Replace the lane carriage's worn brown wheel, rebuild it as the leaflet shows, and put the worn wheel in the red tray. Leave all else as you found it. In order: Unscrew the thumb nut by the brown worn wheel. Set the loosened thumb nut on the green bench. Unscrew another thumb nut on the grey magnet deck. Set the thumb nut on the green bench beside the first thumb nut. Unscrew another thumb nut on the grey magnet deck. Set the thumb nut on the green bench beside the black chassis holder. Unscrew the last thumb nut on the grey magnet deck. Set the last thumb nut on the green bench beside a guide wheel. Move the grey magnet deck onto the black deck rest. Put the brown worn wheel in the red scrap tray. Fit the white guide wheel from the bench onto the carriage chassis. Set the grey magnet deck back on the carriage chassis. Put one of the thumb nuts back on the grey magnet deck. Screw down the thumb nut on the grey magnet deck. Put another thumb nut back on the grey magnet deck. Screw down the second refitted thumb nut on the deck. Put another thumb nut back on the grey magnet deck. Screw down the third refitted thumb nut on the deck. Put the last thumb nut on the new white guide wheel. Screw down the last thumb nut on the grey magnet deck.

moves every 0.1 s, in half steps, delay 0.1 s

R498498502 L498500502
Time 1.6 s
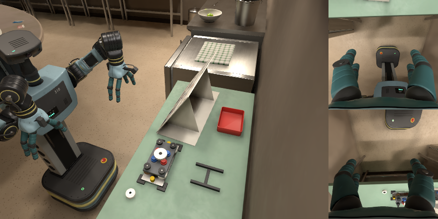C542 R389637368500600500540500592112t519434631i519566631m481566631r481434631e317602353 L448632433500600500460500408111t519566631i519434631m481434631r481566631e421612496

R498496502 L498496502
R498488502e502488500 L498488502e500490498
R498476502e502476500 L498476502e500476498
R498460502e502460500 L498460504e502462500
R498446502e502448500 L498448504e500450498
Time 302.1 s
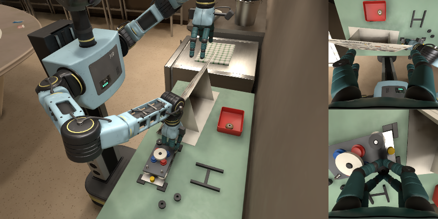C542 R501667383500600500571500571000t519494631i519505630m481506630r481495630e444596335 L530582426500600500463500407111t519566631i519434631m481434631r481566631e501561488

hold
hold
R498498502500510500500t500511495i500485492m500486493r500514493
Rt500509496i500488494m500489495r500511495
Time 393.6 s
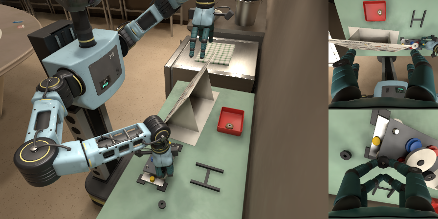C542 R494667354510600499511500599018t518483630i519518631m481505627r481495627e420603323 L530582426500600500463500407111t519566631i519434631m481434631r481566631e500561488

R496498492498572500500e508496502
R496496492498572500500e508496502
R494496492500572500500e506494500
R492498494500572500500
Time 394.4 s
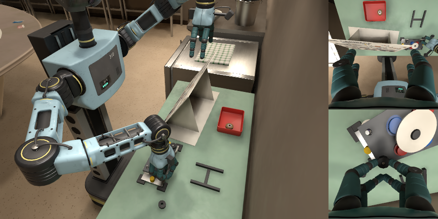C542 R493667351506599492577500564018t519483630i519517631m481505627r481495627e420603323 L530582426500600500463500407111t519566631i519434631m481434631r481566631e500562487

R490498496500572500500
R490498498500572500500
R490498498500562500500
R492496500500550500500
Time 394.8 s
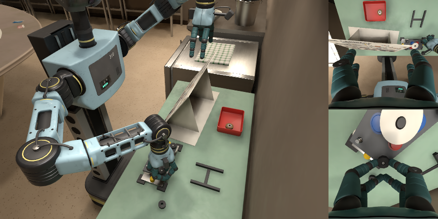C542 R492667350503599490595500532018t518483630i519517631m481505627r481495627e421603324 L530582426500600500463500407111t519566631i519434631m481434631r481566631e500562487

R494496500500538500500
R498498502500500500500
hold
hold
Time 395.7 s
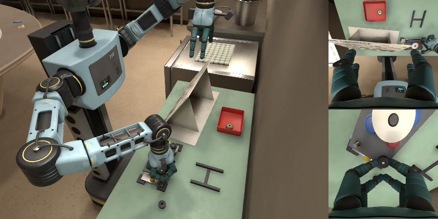C542 R491667350503599490596500526018t518483630i519517631m481505627r481495627e421604323 L530582426500600500463500407111t519566631i519434631m481434631r481566631e500562487

R494496504500532500500i498465479
R494496504500526500500i498465479
Ri498465479r500521486
Ri498465479
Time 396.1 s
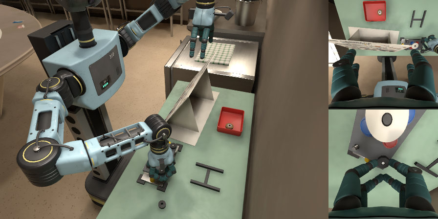C542 R491667350501599490599500513019t518483630i519517631m481505627r481495627e421604324 L530582426500600500463500407111t519566631i519434631m481434631r481566631e500562487

Ri498465479m500479486
R498496502i498465479
Rt501521490i498467480m500480487r500520487
Rt501510496i499483493m500490495r500510495
R498494502t500499500i500501500m500501500r500499500
Rt500498500i500502500m500502500r500498500
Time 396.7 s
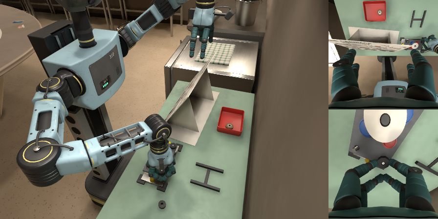C542 R491667350501599490599500512020t517482630i519519631m481506627r481494627e421604324 L530582426500600500463500407111t519566631i519434631m481434631r481566631e500562488

R498492502t500496500i500504500m500504500r500496500
R498484502t501493500i500506500m500511502r500489502
R498472502t501493501m500513503r500487503
R499466472t501497501i500503500m500513503r500487503
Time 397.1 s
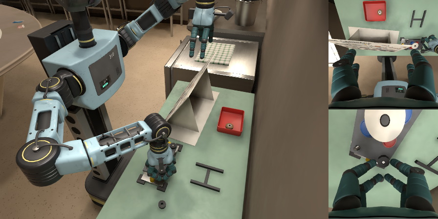C542 R490665350501599490599500511033t518475631i519524631m481514629r481486629e420603323 L530582426500600500463500407111t519566631i519434631m481434631r481566631e500562487

R501470428500496500500m500509502r500491502
R502482384500494500500i500499500
R501496360500492500500m500503501r500497501e466496491
R501526374r500498501e478502495
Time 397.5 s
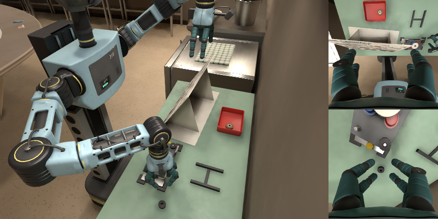C542 R491662336501600490599500513034t518475631i519525631m481523631r481477630e416603322 L530582426500600500463500407111t519566631i519434631m481434631r481566631e500562487

R499562408498496500500
R498570446m500501500
R499554476496498500500
hold
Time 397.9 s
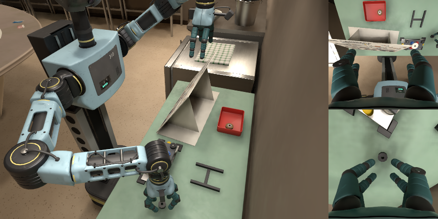C542 R491671324501600490599500515033t518475631i519524631m481524631r481476631e415604322 L530582426500600500463500407111t519566631i519434631m481434631r481566631e500561488

hold
hold
hold
R498500502
R498510502
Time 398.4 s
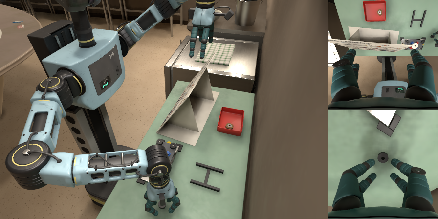C542 R491672324501599489599500515033t518475631i519524631m481524631r481476631e415605322 L530582426500600500463500407111t519566631i519434631m481434631r481566631e500561488

R496520500
R496528502502500500500
R496530502
R498522502
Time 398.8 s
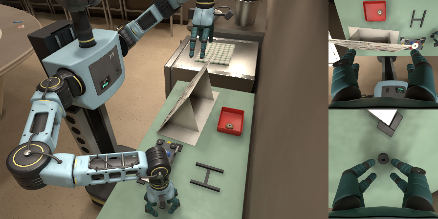C542 R490675324501599490599500516033t518475631i519524631m481524631r481476631e415606322 L530582426500600500463500407111t519566631i519434631m481434631r481566631e500561487

R500512502500500498500
hold
hold
R498498502
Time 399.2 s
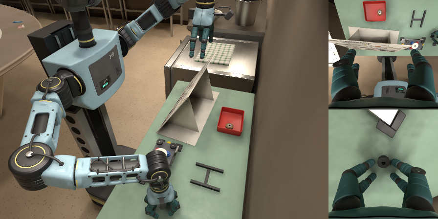C542 R491678324502600490599500516033t518475631i519524631m481524631r481476631e415607322 L530582426500600500463500407111t519566631i519434631m481434631r481566631e500561488

hold
Rt500506500i500494500m500494500r500505500
Rm500490500
Rt500506500i500494500m500495500r500505500
Rt500504500i500497500m500495500r500505500
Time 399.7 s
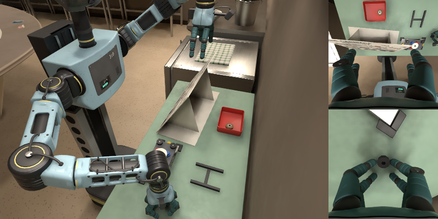C542 R490678324502599490599500516025t518480632i519521632m481519631r481480631e414607322 L530582426500600500463500407111t519566631i519434631m481434631r481566631e500561488

Rt500501499i500499499m500496500r500505500
Rt500504498i500494498m500496499r500503499
Rt500509497i500486495m500490496r500509496
Rt500513495i500479492m500485493r500515493
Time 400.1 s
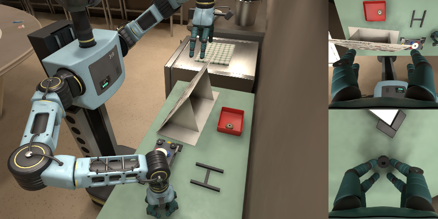C542 R490678324502599490599500516024t518481631i519520631m481514631r481484631e414607322 L530582426500600500463500407111t519566631i519434631m481434631r481566631e500561487

R498494502t500514495i500478491m500484493r500516493
R498470502i500478491m500489495
R498442504
R493410518r500507497
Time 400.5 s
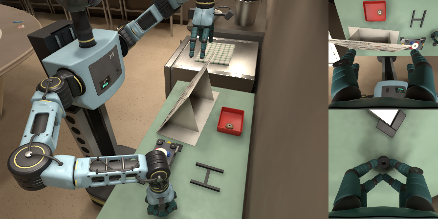C542 R490676324502599490599499516021t518482631i519519631m481505627r481493627e414606322 L530582426500600500463500407111t519566631i519434631m481434631r481566631e500561488

R485394537500498500500
R469410571500494502500
R454440600500492502500e482482495
R446472624500490502500e486490495
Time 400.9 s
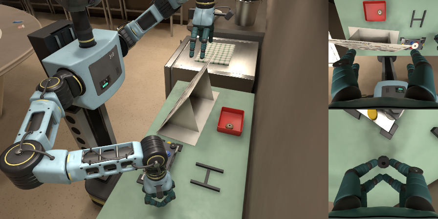C542 R488662330503599490599499517021t518482631i519519631m481505627r481493627e411602322 L530582426500600500463500407111t519566631i519434631m481434631r481566631e500561488

R441490634500490502500e492494498
R444508624500492502500e502502498
R452520606502492502500e508504500
R465520573
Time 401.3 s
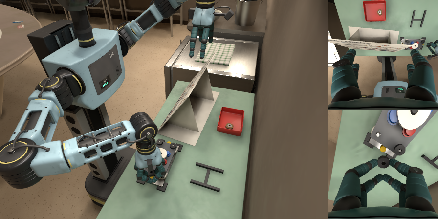C542 R480660348503599489598499522021t518482631i519519631m481505627r481493627e410602321 L530582426500600500463500407111t519566631i519434631m481434631r481566631e500561488

hold
hold
hold
hold
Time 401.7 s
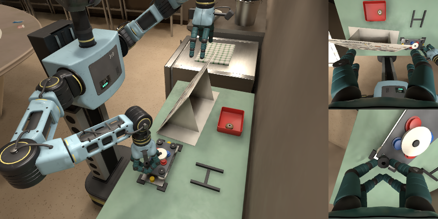C542 R477662355503599490597500523021t518482631i519519631m481505627r481493627e410602321 L530582426500600500463500407111t519566631i519434631m481434631r481566631e500561487

hold
R500500504
R500502504
R500506506
R500510506
R500514504
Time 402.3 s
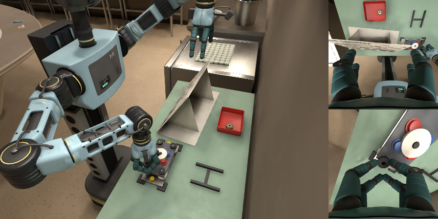C542 R477663356502600490597500524021t518482631i519519631m481505627r481493627e411603322 L530582426500600500463500407111t519566631i519434631m481434631r481566631e500561488

R498516502
R498514502
R498510502
hold
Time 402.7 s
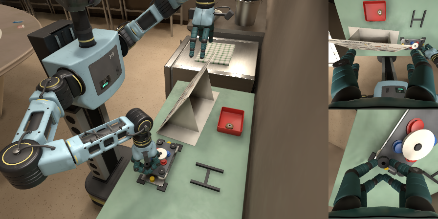C542 R477666356502600490597500524021t518482631i519519631m481505627r481493627e411603322 L530582426500600500463500407111t519566631i519434631m481434631r481566631e500561488

hold
hold
hold
hold
R492500504498546500500
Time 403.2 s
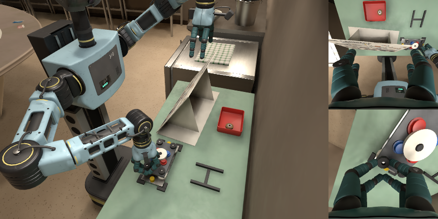C542 R477666356502600490597500524021t518482631i519519631m481505627r481493627e411603322 L530582426500600500463500407111t519566631i519434631m481434631r481566631e500561488

R486500503498592500500
R480500505498630500500
R480500507500646500500e508500500
R480500511500650500500
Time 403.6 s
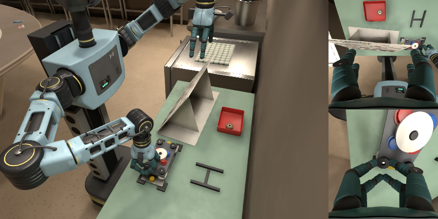C542 R475666356497599490595500470021t518482631i519519631m481505627r481493627e411604322 L530582426500600500463500407111t519566631i519434631m481434631r481566631e500561487

R481500515500652500500
R485500519500654500500
R487500522500654500500
R491500522500656500500e502500500
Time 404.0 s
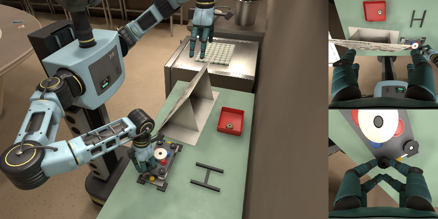C542 R472666358491600495544500410021t518482631i519519631m481505627r481493627e412604322 L530582426500600500463500407111t519566631i519434631m481434631r481566631e500562487

R495500522500648500500
R497500518500610502500
hold
R498500506500528500500
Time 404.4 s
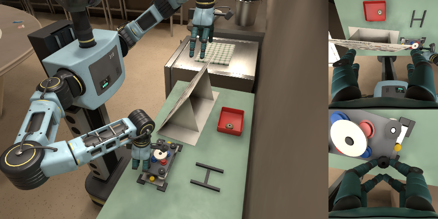C542 R472666361490599502481500402021t518482631i519519631m481505627r481493627e412604322 L530582426500600500463500407111t519566631i519434631m481434631r481566631e500562487

R498500504
hold
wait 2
Rt500510497i500483494m500495498r500506498
R498498502t500503499i500494498m500498499r500502499
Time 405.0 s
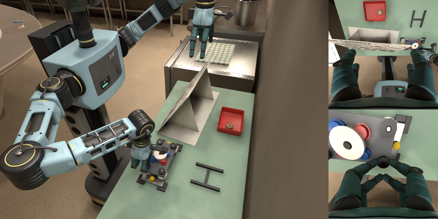C542 R472666361490600502477500403022t518481631i519520631m481506627r481493627e411604322 L530582426500600500463500407111t519566631i519434631m481434631r481566631e500562487

R498496502t500499500i500501500m500501500r500499500
R498492502500494500500t500497500i500503500m500503500r500497500
R498480496500462496500t500496500i500504500m500504500r500495500
R496470492500430494500r500496500
R496472492500432494500t500499500m500508501r500494501
R498480494500454496500i500500499m500510502r500492502
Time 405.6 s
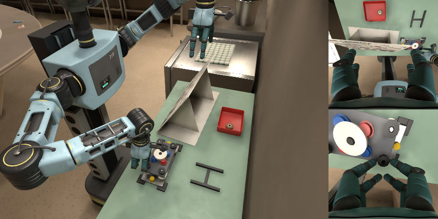C542 R472663360492600500497500400030t518477631i519523631m481509627r481488628e410604321 L530582426500600500463500407111t519566631i519434631m481434631r481566631e500562487

Rt500500501i500499500m500511503r500491503
Rt500499500
Rm500506502r500495502
Rr500497501
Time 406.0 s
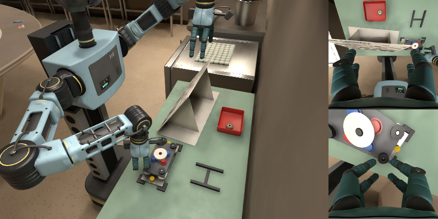C542 R472662359493600499511500401030t518477631i519523631m481520630r481480630e409603321 L530582426500600500463500407111t519566631i519434631m481434631r481566631e500562487

R500500504500492500500t500506500i500494500m500496501r500503501
R504500504500454498500t500511500i500489500m500491500
R508500504500410496500i500493500m500494500r500505500
R512500504502374494500t500505500i500495500m500495500r500505500e506498500
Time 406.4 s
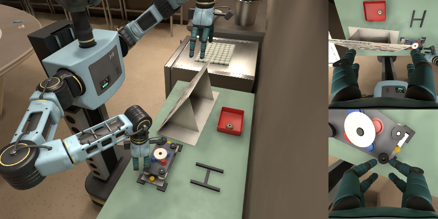C542 R472662360493600499522500402017t518484631i519517631m481517631r481481631e410604321 L530582426500600500463500407111t519566631i519434631m481434631r481566631e500562487

R514500505504356492500t500502500i500497500m500497500r500506500e502496500
R516500505506348494500m500499500r500502500e502494500
R516500505506346494500t500506498i500492497m500493497r500507497
R512500502504346496500t500503499i500496499m500496499r500504499
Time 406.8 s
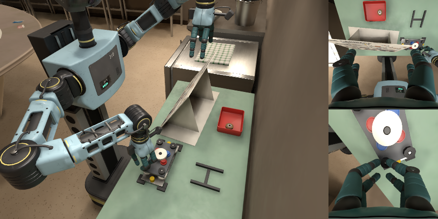C542 R474662360498600498582500443009t518487631i519513631m481513631r481486631e410603321 L530582426500600500463500407111t519566631i519434631m481434631r481566631e500562487

R510500502504344498500t500499500i500500501m500499500r500501500
R504500502502344500500t500497501i500503501
R502500502500344500500m500502501
R500500502500344500500e504498500
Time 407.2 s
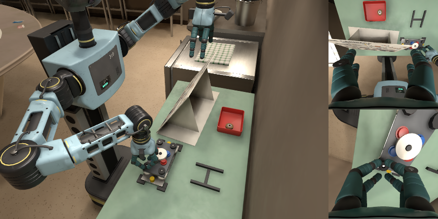C542 R476662360500600500598500521007t518488631i519511631m481511630r481488631e410604321 L530582426500600500463500407111t519566631i519434631m481434631r481566631e500562487

R500500502500344500500
R498498502500344500500
R498500502500344500500
R498500502498344500500e504498500
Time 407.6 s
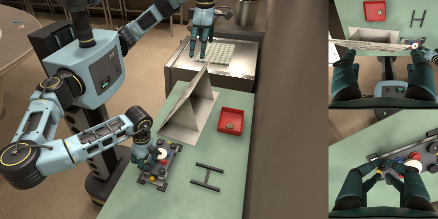C542 R476662360500600500551500586008t518488631i519512631m481512631r481488631e410603321 L530582426500600500463500407111t519566631i519434631m481434631r481566631e500562487

R498500502498344500500
R500502504498344500500
R498508504498344500500
R500512502500344500500e504502500
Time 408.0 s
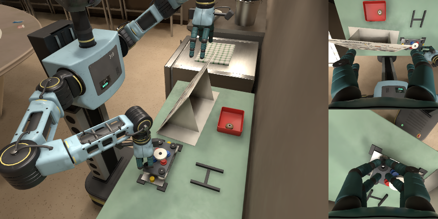C542 R476663360500600500471500596008t518488631i519512631m481512631r481488631e410603321 L530582426500600500463500407111t519566631i519434631m481434631r481566631e500562487

R498516502500344500500e502500500
R498516502500346500500e504498500
R498516502498352500500
R498512502498390500500
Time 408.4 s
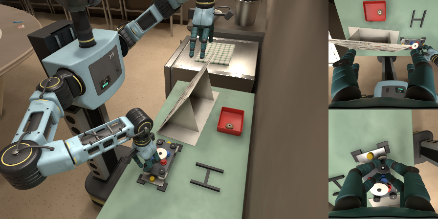C542 R476665360500600500410500544008t518488631i519512631m481512631r481488631e410603321 L530582426500600500463500407111t519566631i519434631m481434631r481566631e500562487

hold
R500502502500472500500
hold
hold
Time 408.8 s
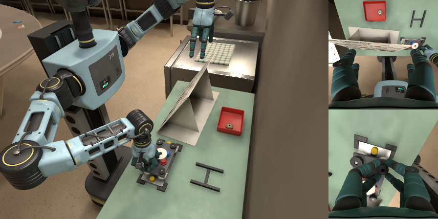C542 R476667360500600500400500508008t518488631i519512631m481512631r481488631e411604322 L530582426500600500463500407111t519566631i519434631m481434631r481566631e500562487

hold
hold
R498498502500512500500t500504500i500496500m500496500r500504500
R498498502500530500500
R498498502500570500500t500504500i500496500r500504500
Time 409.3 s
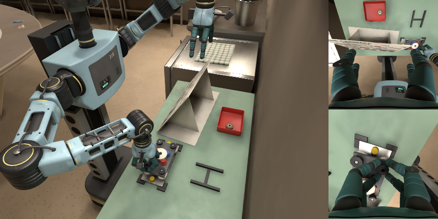C542 R476667360500600500400500510006t518489631i519511631m481510631r481489631e411604322 L530582426500600500463500407111t519566631i519434631m481434631r481566631e500562487

R498500502500612500500t500499500i500496500m500496500r500504500
R498500502500642500500i500496500m500496500r500504500
R500498502500658500500t500501500i500498500m500498500r500502500e504498500
R500498502500664500500t500506498i500495497m500494497r500506497
